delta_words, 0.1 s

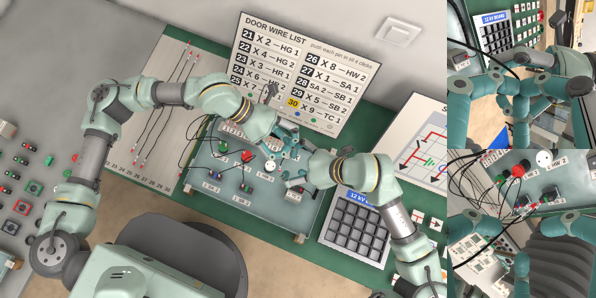R 173 933 213, -54 81 24, 3 30 -95, 44, tips 0 -30 133, 26 15 132, -26 15 133. L 163 861 251, 78 53 -34, 61 -77 19, 0, tips 0 5 133, 7 -5 134, -9 -6 130. Base. Camera 1196, 0 96 27, 100 0 0

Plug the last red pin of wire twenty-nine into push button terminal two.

R away 2 close 1t500501500i500500500m500500500 L left 1 away 1 tipaway 0 open 1t500495496i494505495m501501500 B500500500
